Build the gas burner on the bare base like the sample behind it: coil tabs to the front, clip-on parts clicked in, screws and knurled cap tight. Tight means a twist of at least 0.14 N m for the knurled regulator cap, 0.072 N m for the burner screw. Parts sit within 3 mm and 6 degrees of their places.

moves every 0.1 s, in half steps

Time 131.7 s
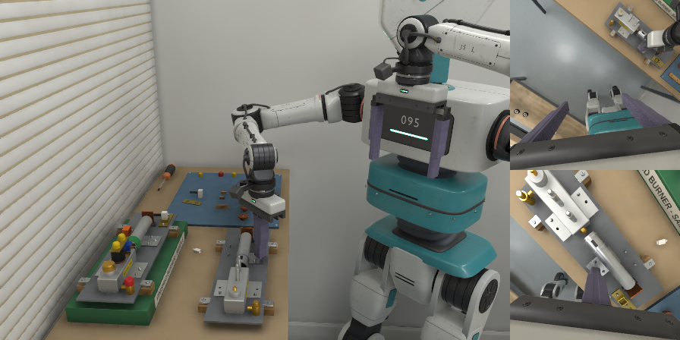C522 R502661503499600500448499585000e492594577 L575589474500600500435500576128e627536421

R499516498499618498500e503514503
R499516498498618500500e503512505
R499516498500618500500e503514505
R498516500500618500500e504516501
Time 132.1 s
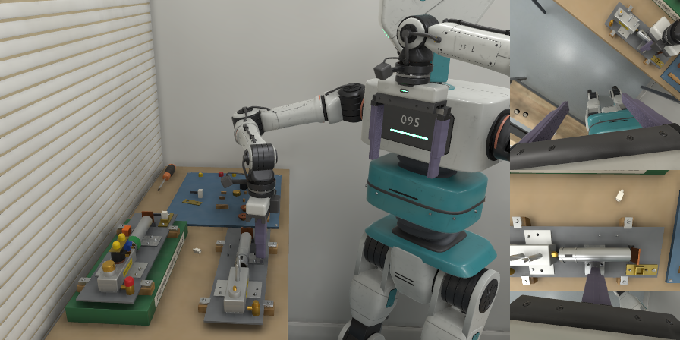C522 R502661503500600500531500595000e493596577 L575589474500600500435500576128e627535421

R498516500500608500500e503514503
R498516500500592500500e503514503
R498516500500556500500e501508502
R498516500500522500500e501508502
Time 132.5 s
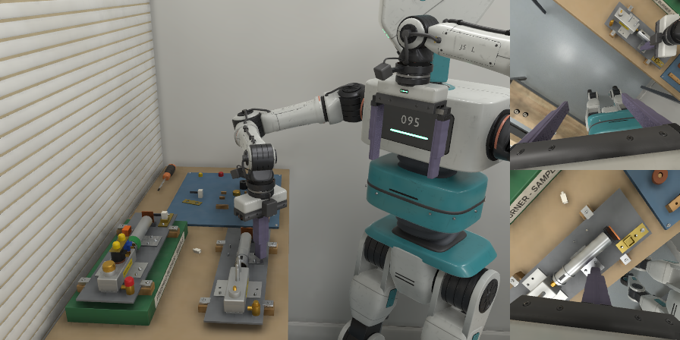C522 R502661503500600501581500559000e493597577 L575589474500600500435500576128e627535421

hold
hold
R498506500
R500496500500496500500
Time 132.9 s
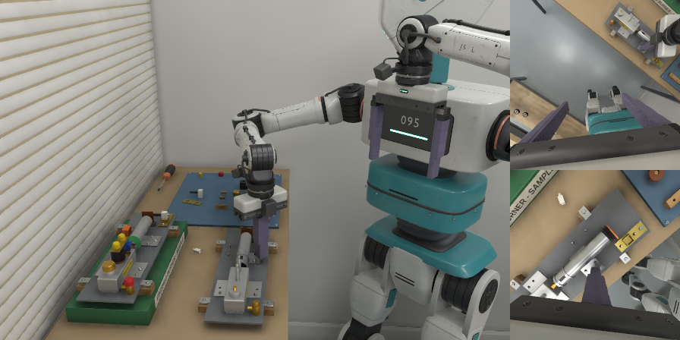C522 R502661503500600501582499557000e493597577 L575589474500600500435500576128e627536421

R500494500500464500500
R500496500498428500500
R500500500500402500500
R500502500500390500500e497488503
